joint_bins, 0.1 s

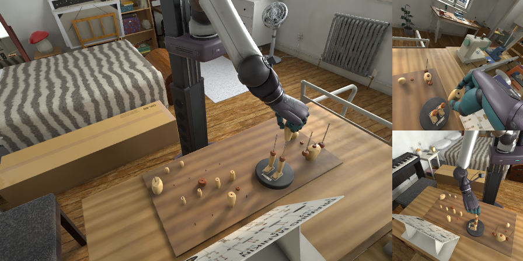R joints 53 58 27 79 24 38 -74, 586 -227 259, -7 19 -98, 94 34 0, 13, tips 15 27 124, 15 65 125, 7 45 63, -10 43 56, -22 41 51. Torso joints 880. Base. Camera 764 -793 721, -55 53 -64, 74 67 -8

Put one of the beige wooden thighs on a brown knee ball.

125 128 126 127 127 128 131 0 128 128 128 128 128 128 128 128 128 128 128 128 128 128 128 128 128 128 128
